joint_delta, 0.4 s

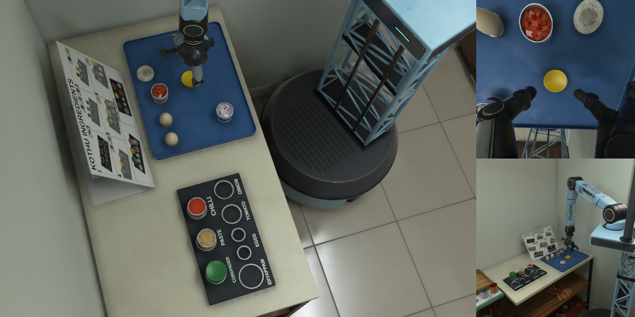R joints 30 66 0 112 6 0 74, 529 -269 72, 3 -1 -100, -33 -94 0, 71, tips 0 -49 176, 30 125 157, 0 46 178, -30 124 157. Torso joints 826. Camera 1029 518 1702, -25 -26 -93, -81 59 6

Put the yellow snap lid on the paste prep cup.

R499546500458505495496501t500500500i500500500m500500500r500500500
